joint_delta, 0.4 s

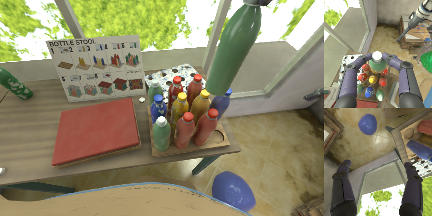R joints 159 54 -135 119 -84 29 70, 331 -405 1127, 14 -5 -99, 29 96 0, 126, tips 0 -74 146, 0 74 147. L joints 140 8 -90 92 -49 18 -130, 381 -107 1316, 38 -66 -65, -87 -50 0, 19, tips 0 17 146, 0 -19 147. Torso joints 527. Base. Head 7 55. Camera 91 7 1386, 57 7 -82, 13 -99 0

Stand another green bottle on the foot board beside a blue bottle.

R500499501500500502501500t500500500i500500500 L470387470393593529438485t500491497i500514495 B500500500
